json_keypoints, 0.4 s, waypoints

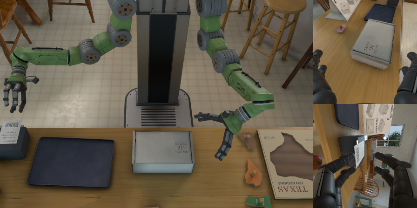R 470 -646 115, 98 4 -21, 21 0 98, 43, tips 18 -30 147, 18 29 146, -18 30 146, -18 -30 147. L 652 136 146, 25 -77 -59, -95 -31 0, 126, tips 18 94 133, 18 -93 134, -18 -94 134, -18 93 134. Base. Camera 1335 -118 1216, -62 5 -78, 3 100 4
{"right": {"points": [352.9, -651.0, 140.7, 463.3, -646.6, 84.0, 476.8, -646.4, 146.0], "thumb": [18.4, -30.0, 146.7], "index": [18.4, 29.5, 146.4], "middle": [-18.4, 29.9, 146.3], "ring": [-18.4, -30.3, 147.0]}, "left": {"points": [622.6, 228.3, 216.2, 582.7, 113.3, 146.0, 721.8, 157.9, 145.9], "thumb": [18.1, 93.7, 133.1], "index": [18.4, -93.2, 133.9], "middle": [-18.4, -93.7, 133.7], "ring": [-18.4, 93.4, 134.0]}, "base": [0.0, 0.0, 0.000]}

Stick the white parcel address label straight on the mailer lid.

{"right": {"points": [354.6, -659.0, 138.1, 465.1, -656.3, 81.4, 478.6, -656.1, 143.9], "thumb": [18.4, -29.8, 146.7], "index": [18.4, 29.6, 146.4], "middle": [-18.4, 29.7, 147.1], "ring": [-18.4, -30.2, 147.0]}, "left": {"points": [622.4, 229.0, 216.1, 582.4, 113.9, 146.0, 721.5, 158.5, 145.9], "thumb": [18.1, 93.6, 133.2], "index": [18.4, -93.8, 133.4], "middle": [-18.4, -93.6, 133.7], "ring": [-18.4, 93.7, 133.8]}, "base": [0.0, 0.1, 0.000]}
